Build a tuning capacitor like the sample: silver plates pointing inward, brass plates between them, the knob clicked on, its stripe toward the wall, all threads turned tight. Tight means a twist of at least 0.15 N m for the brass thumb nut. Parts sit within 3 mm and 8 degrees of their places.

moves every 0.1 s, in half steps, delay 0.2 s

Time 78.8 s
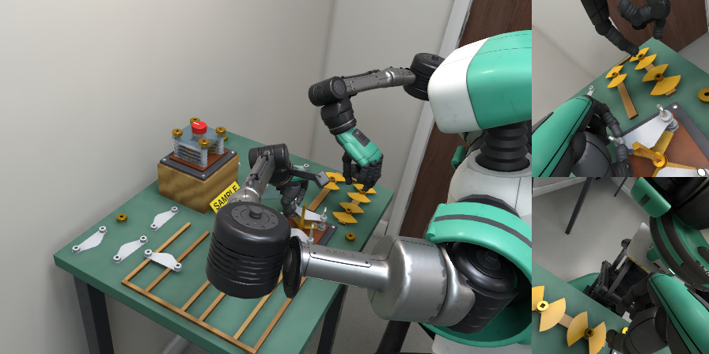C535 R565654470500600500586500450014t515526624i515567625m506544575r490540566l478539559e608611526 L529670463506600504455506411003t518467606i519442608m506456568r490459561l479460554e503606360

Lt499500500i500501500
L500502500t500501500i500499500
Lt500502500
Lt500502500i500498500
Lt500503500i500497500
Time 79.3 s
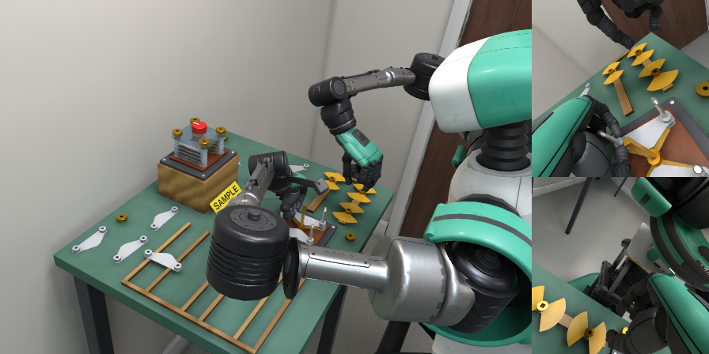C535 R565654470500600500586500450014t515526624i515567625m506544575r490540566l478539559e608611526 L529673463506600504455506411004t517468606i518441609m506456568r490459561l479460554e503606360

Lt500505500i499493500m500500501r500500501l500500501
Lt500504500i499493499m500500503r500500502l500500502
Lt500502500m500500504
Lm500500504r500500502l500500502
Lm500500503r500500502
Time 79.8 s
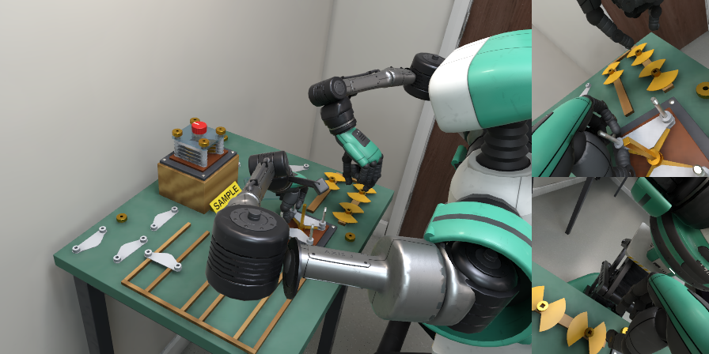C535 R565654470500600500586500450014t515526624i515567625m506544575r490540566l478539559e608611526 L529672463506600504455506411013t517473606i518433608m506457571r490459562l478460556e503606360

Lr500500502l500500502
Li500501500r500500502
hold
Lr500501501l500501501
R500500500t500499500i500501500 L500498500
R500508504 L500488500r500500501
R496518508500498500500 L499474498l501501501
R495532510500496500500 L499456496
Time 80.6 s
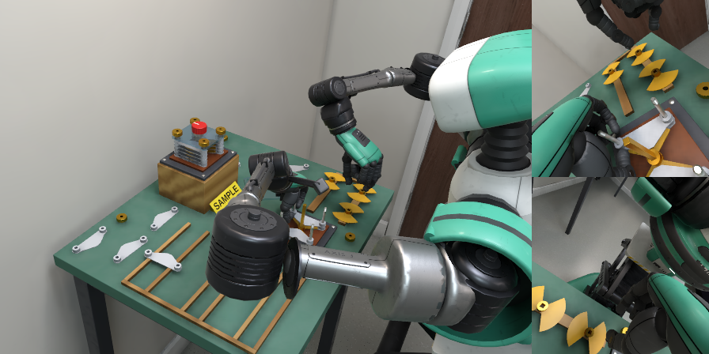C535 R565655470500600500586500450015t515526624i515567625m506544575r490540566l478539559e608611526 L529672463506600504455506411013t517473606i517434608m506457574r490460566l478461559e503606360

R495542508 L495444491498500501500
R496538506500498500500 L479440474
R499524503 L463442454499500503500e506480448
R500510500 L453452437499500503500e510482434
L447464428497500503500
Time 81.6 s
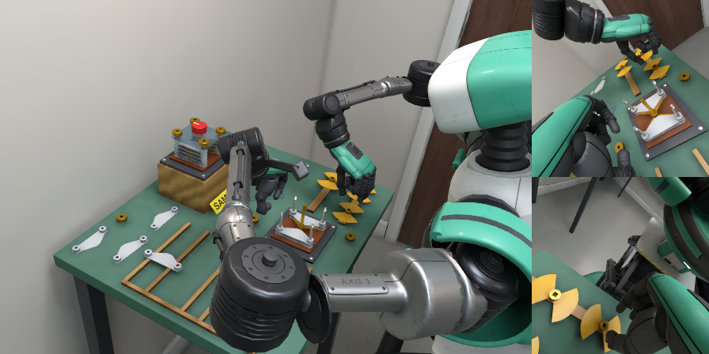C535 R564664472500600500587500452015t515525624i515568625m506544575r490540566l478539559e608615526 L510651437501600502455503411013t517473606i517434608m506457574r490460566l479461560e508603334

L458502445496500501500e515502467
L471506462e509506479
L483504477
L494504489
hold
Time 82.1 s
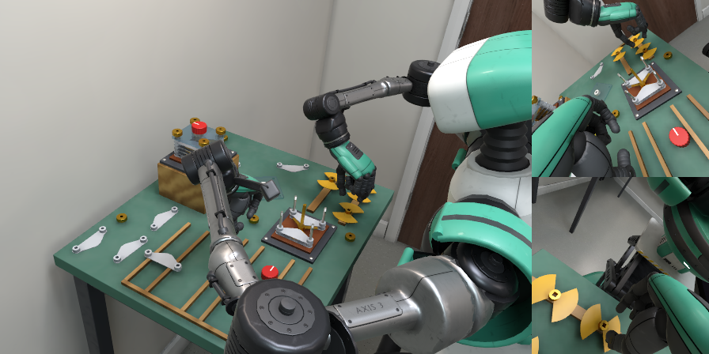C535 R564664472500600500587500452015t515525624i515568625m506544575r490540566l478539559e608615526 L501652425500600500455501411013t517473606i517434608m506457574r490460566l479461560e512605325

hold
L500500500
R500500500
R502506499
R501514497
R503522497
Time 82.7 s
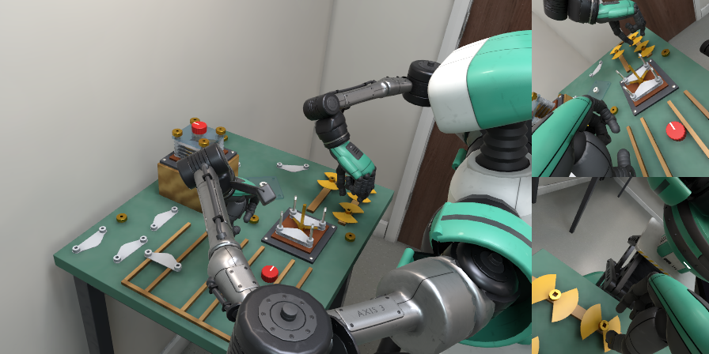C535 R564664472500600500588500452016t515525624i515568625m506544575r490540566l478539559e608615526 L500652424500600500455500411013t517473606i517434608m506457574r490460566l479461560e512605325

R503528497
R501530497
R501526497e497504499
R500522500
R500518500
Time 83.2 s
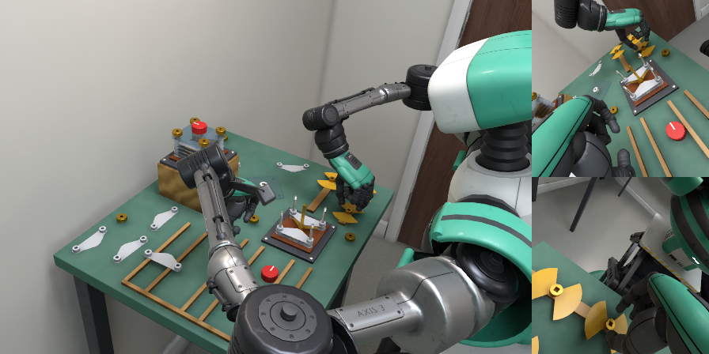C535 R565671471500600500587500452016t515525624i515568625m506544575r490540566l478539559e607618526 L500652424500600500455500411013t517473606i517434608m506457574r490460566l479461560e512605325

R500516500
R500512500
hold
hold
Rt500503500i499498500
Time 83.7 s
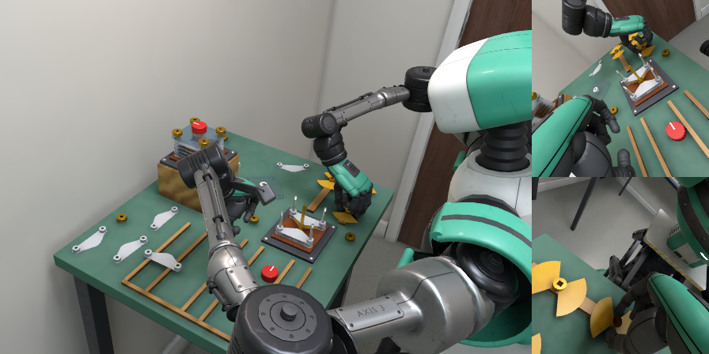C535 R564675472500600500588500452016t515525624i515568625m506544575r490540566l478539559e607619526 L500652424500600500455500411013t517473606i517434608m506457574r490460566l479461560e512605325

Rt500505500i500495500
hold
Rt500504500i500495500
Rt500504500i500495500
Ri500495500
Rt500499500i501495500
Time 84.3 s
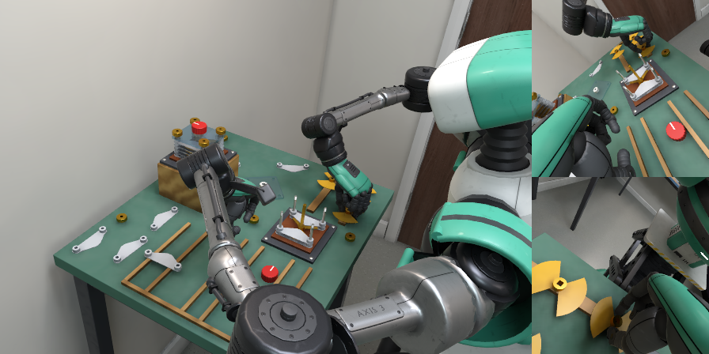C535 R564675472500600500588500452008t515531624i515562626m506544575r490540566l478539559e607619526 L500652424500600500455500411013t517473606i517434608m506457574r490460566l479461560e512605325

Rt500502499i500497499
Rt501507498i501493498m500500498r500500499l501500499
Rt501512497i501490496m500500497r500500497l501500497
Rt501512497i502490496
R500492500t501512497i502489496m500500497r500500497
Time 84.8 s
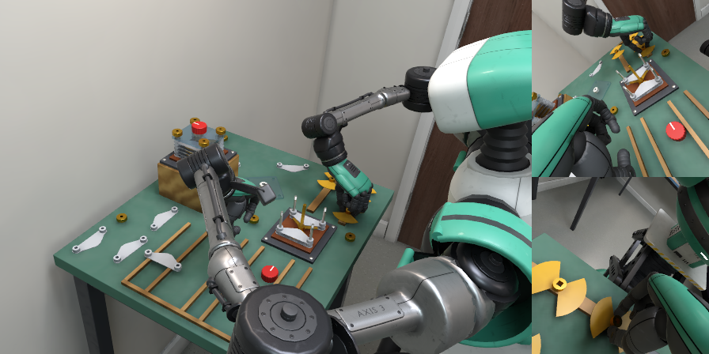C535 R564675472500600500588500452004t515532624i516559626m506544573r490540565l479539558e607619526 L500652424500600500455500411013t517473606i517434608m506457574r490460566l479461560e512605325

R500484500m500500497r500500497l501500498
R502474499m500500497l501500498
R502468499m500500497r500500497l500500498
R500472500m500500497r500500497l500500498
R500480500
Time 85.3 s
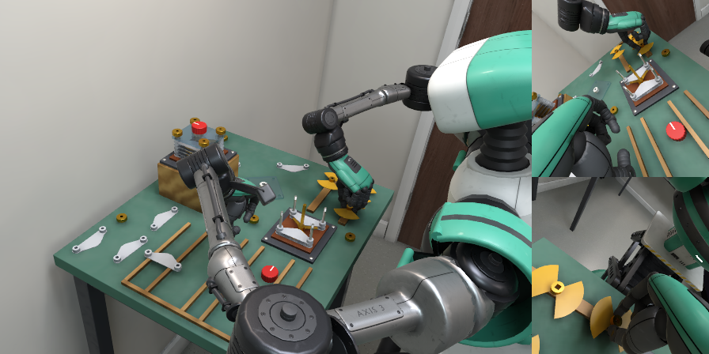C535 R565670472500600500587500452003t515533624i516559625m506544569r490540560l479539555e608618526 L500652424500600500455500411013t517473606i517434608m506457574r490460566l479461560e512605325

R500490500m500500497r500501498l500501498
hold
R500498500
Rm500500497r499501498l500501499
R499496498
R496488495
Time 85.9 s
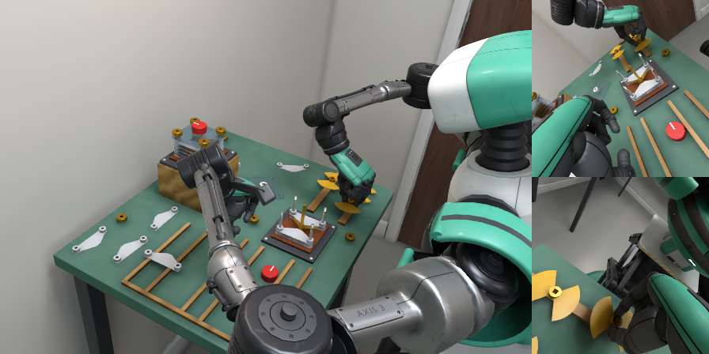C535 R564667472500600500587500452004t515533624i516559625m506544565r490541558l479540552e608617526 L500652424500600500455500411013t517473606i517434608m506457574r490460566l479461560e512605325

R488478492m500501499r500502499l500501499
R474460482501502502500e470478490
R460444472e455470483
R445440461e441472475
R434448454499502503500e429478465
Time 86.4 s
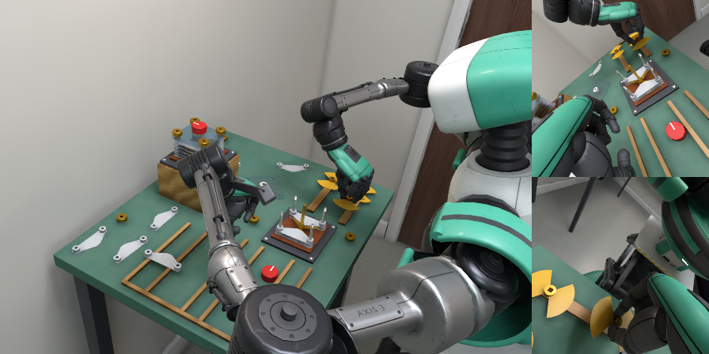C535 R560661469499600500587501451004t515533624i516559625m506545562r490543556l478542551e602613524 L500652424500600500455500411013t517473606i517434608m506457574r490460566l479461560e512605325

R427462448e426482457
R425476449499502503500e429488454
R431492453e438496455
R443506462501502502500e451500461
R460510474501502502500
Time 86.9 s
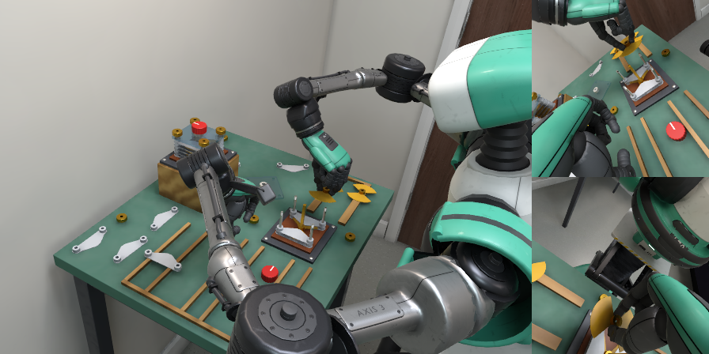C535 R542651457498600500586501450004t515533624i516559625m506545562r490543556l478542551e583609513 L500652424500600500455500411013t517473606i517434608m506457574r490460566l479461560e512605325

R477508485
R492506495
R499502498
hold
hold
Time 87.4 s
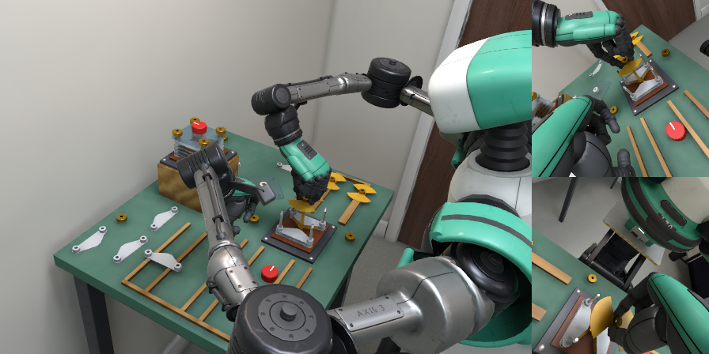C535 R534653452498600500586502449004t515533624i516559625m506545562r490543556l478542551e578609508 L500652424500600500455500411013t517473606i517434608m506457574r490460566l479461560e512605325

hold
R500500500497500499500
R499502503494498496500
R499504503492498495500
R498504501492498495500
R500504500
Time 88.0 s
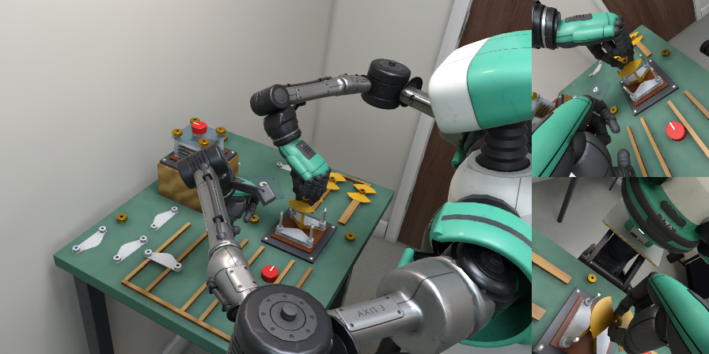C535 R534653452500600496586498449004t515533624i516559625m506545562r490543556l478542551e578611508 L500652424500600500455500411013t517473606i517434608m506457574r490460566l479461560e512605325

hold
R500504500
R501506502t502511497
R501506502
R500508500
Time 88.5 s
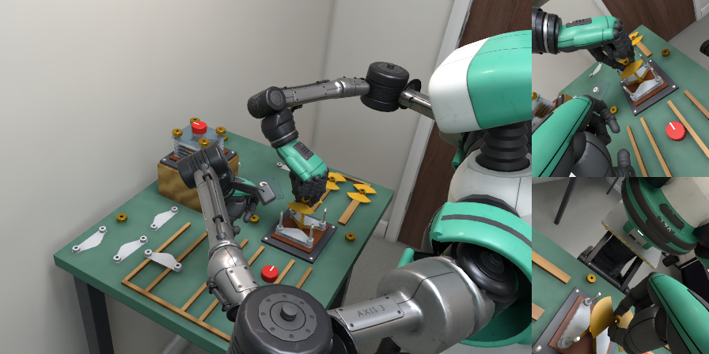C535 R534655452501600495586496450004t515533624i516559625m506545562r490543556l478542551e578612508 L500652424500600500455500411013t517473606i517434608m506457574r490460566l479461560e512605325

R502508499
R502508499
hold
hold
hold
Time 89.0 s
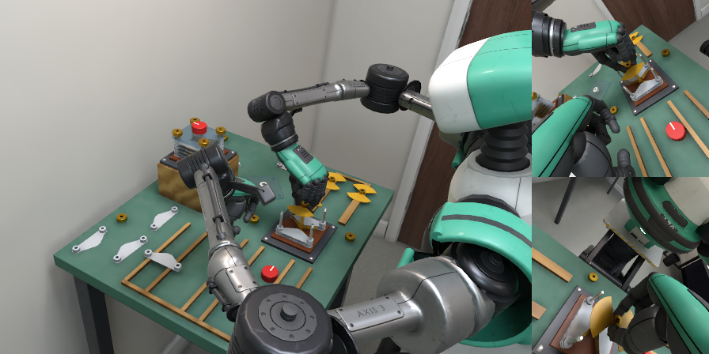C535 R534657452501600495586496450004t516533624i516559625m506545562r490543556l478542551e578613508 L500652424500600500455500411013t517473606i517434608m506457574r490460566l479461560e512605325

hold
hold
R500506500
R500516500
R500526500
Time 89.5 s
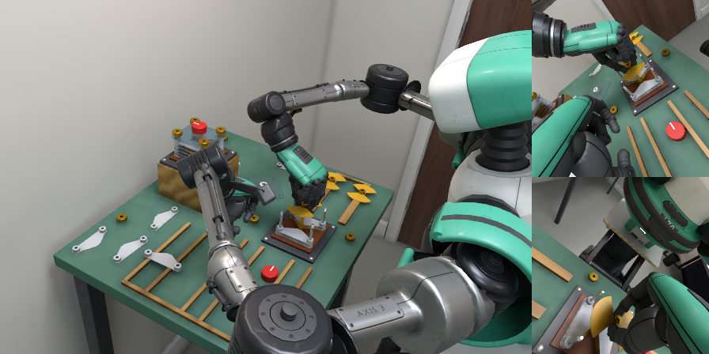C535 R534658452501600495587496450004t516533624i516559625m506545562r490543556l478542551e578613508 L500652424500600500455500411013t517473606i517434608m506457574r490460566l479461560e512605325

R500530500
R501532502e500508500
R501532502e500506500
R501530502
R500528500
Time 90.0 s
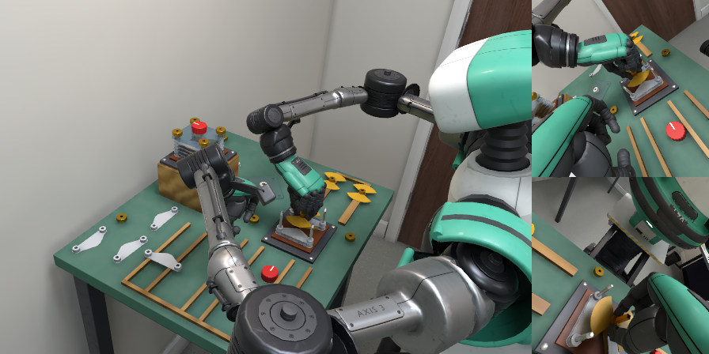C535 R534665452501600495587496450004t515533624i516559625m506545562r490543556l478542551e578616508 L500652424500600500455500411013t517473606i517434608m506457574r490460566l479461560e512605325

R501526502
R501520504t501508498i501492498
Rt500503499i500497499m500501500
Rt500499500i500500499
R501502504t500498500i500501500
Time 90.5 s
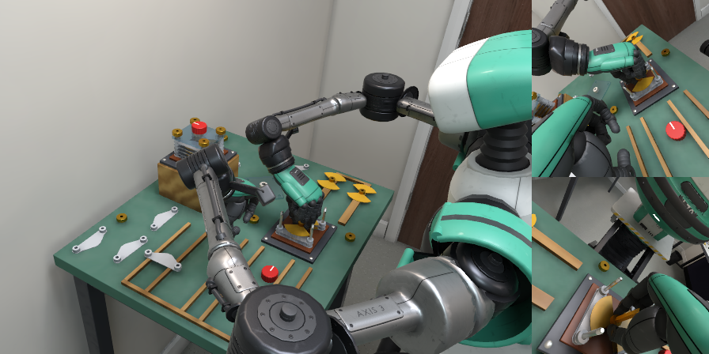C535 R534670452501600495587496450005t516533624i516559626m506546561r490543556l478542551e578618508 L500652424500600500455500411013t517473606i517434608m506457574r490460566l479461560e512605325

Rt500498500i500502500
Rt500498500i500502500
Rt500495500i500505500m500498503r500499502l500499501
Rt499496500i499505500m501496507r500496504l501497503
Ri499504500m500497512r500499505l500498504
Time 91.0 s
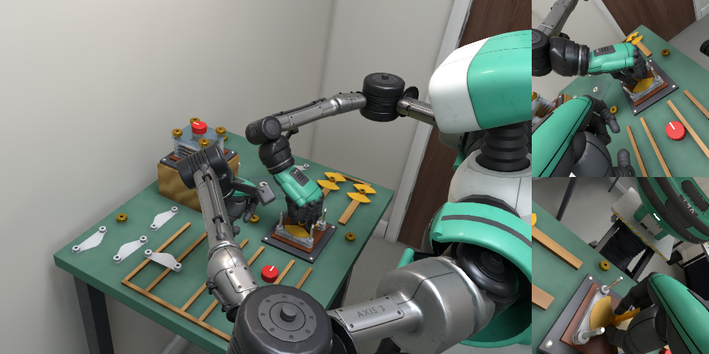C535 R534670452501600495587496450010t516529624i516563625m506546561r490543556l478542551e578618508 L500652424500600500455500411013t517473606i517434608m506457574r490460566l479461560e512605325

Rm500499513r500499503l501499506
Ri500501500m500501512r500501505l501500505
Rm500501509
Rm500502507l500500502
Rm500502505r500500502
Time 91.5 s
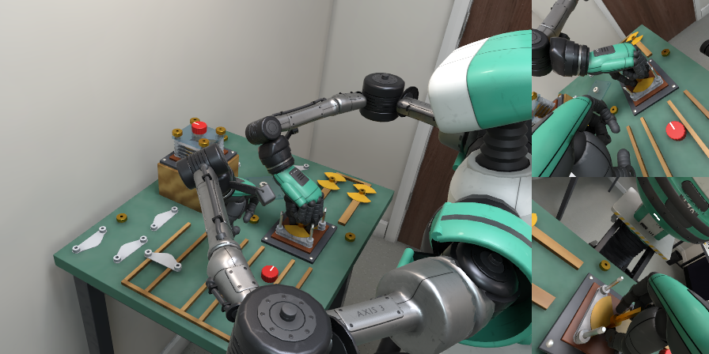C535 R534670452501600495586496450014t515527624i515567625m506543577r490541563l479540558e578618508 L500652424500600500455500411013t517473606i517434608m506457574r490460566l479461560e512605325

Rm500502502
R503498501m500502501 L498498501t500501500i500498500
R503488501m500502500r500499501 L488496502
R507472502m500502500 L471494502
R521446505501498502500 L442496505
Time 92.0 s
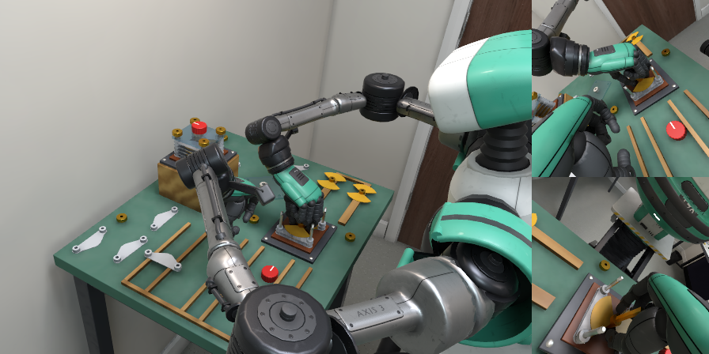C535 R534669452502600495586496450015t515527624i515567625m506545580r490541565l478540559e578618508 L499652424500600500455500411014t517474606i517432608m506457574r490460566l479461560e512605325

R538428509503498501500m500500498e524464523 L415500506
R563430513505500502500m500499497e541462534 L403510509
R580448515m500499497e554472542 L398522508
R583470516504500500500 L396532507
R571490514504500499500m500499498 L400540506
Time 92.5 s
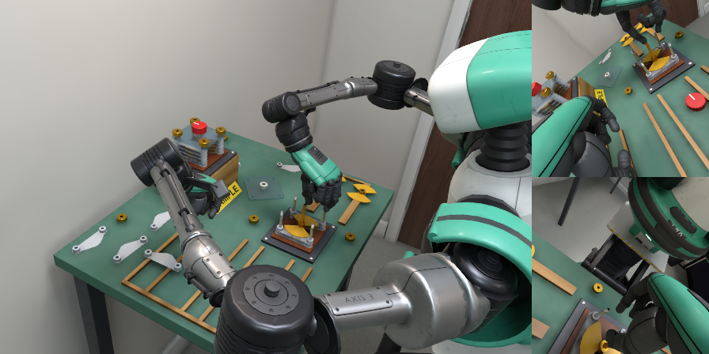C535 R546654454500600498587499450015t515527624i515567625m506545578r490540566l478540559e586611515 L477654425501600500455501411015t518474606i517432608m506457574r490460566l479461560e507606335

R550500509m500499498 L413542507e484516566
R532504505 L431542504
R516504503502500499500m500499498 L452534503
L473522502
L487510500
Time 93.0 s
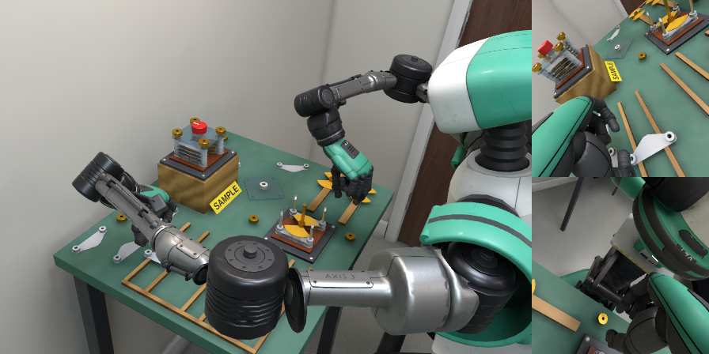C535 R558654457500600500587500450014t515527624i515567625m506544575r490540566l478540559e594611520 L457664426501600500455501411015t518474606i517432608m506457574r490460566l479461560e503611351

hold
hold
hold
L499504498
L499512498
L499524498
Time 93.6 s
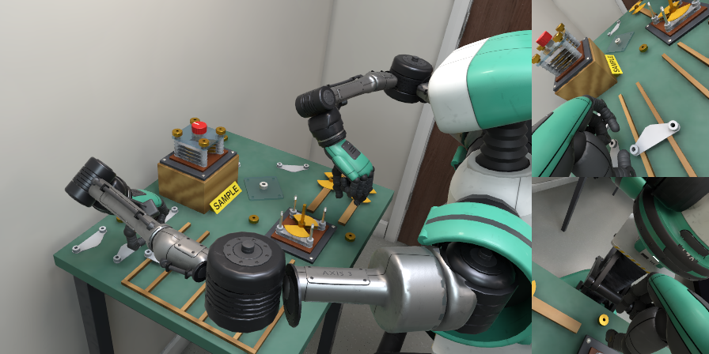C535 R558654457500600500587500450014t515527624i515567625m506544574r490540566l478540559e594611520 L455666426500600500455500411015t518474606i517432608m506457574r490460566l479461560e503612353

L500530500
L500528500
L500524500
L500520500
L500518500
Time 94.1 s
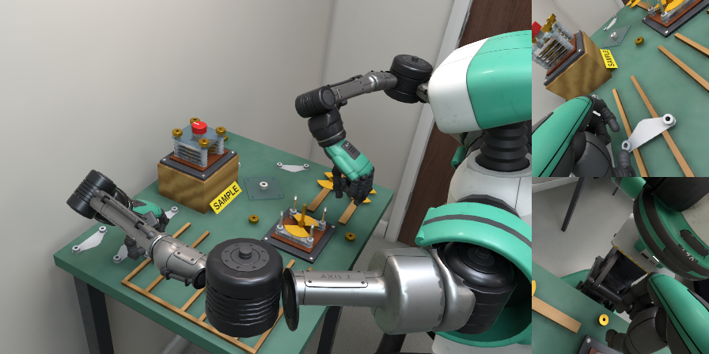C535 R558654457500600500587500450014t515527624i515567625m506544574r490540566l478540559e594611520 L455673426500600500455500411015t518474606i517432608m506457574r490460566l479461560e503616353

L500516500
L500512500
hold
hold
Lt500497500i500503500
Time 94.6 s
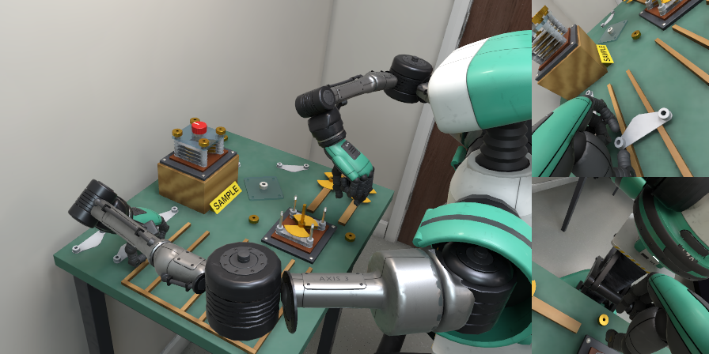C535 R558654457500600500587500450014t515527624i515567625m506544574r490540566l478540559e594611520 L454676426500600500455500411015t518474606i517432608m506457574r490460566l479461560e503617354

Lt500495500i500505500
hold
Li501505500
Li501505500
Lt500499500i501505500
Lt500498500i500505500
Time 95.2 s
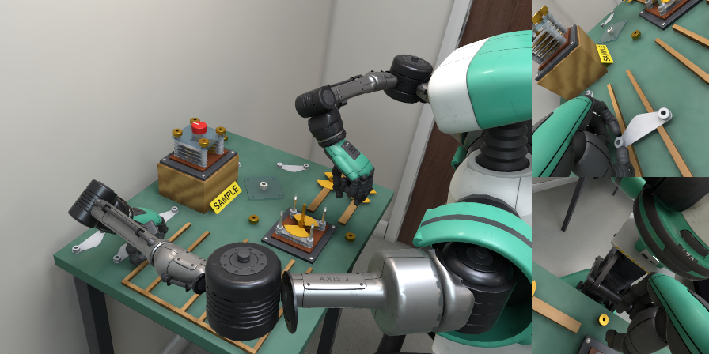C535 R558654457500600500587500450014t515527624i515567625m506544574r490540566l478540559e594611520 L455676426500600500455500411007t518469606i518438608m506457574r490460566l479461560e503617354

Lt500497500i500505500
Li500505500
Lt500499499i500502499r500500499l500500499
Lt501497497i501503497m500500497r500500497l500500498
Li501503497l501500497
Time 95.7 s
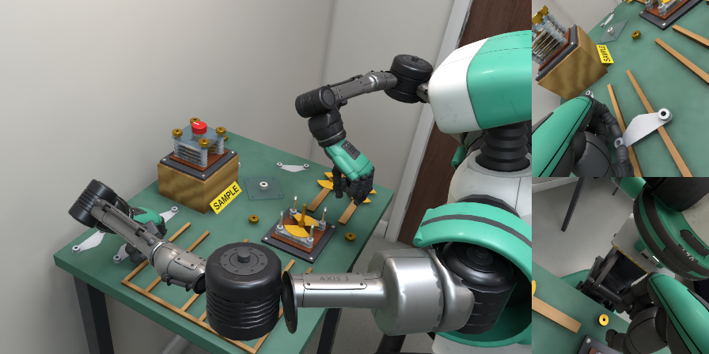C535 R558654457500600500587500450014t515527624i515567625m506544574r490540566l478540559e594611520 L455676426500600500455500411003t517468607i518443609m506457574r490460566l479461560e503617354

Lt500495498i501506497m500500497r500500497
L502492499t500497499i501506498m500500497r500500497l501499497
L502484499t499498500i500504499m500500497r500500497
L500472500i501504498m500500497e499482498
L498468501r500499498l499499499
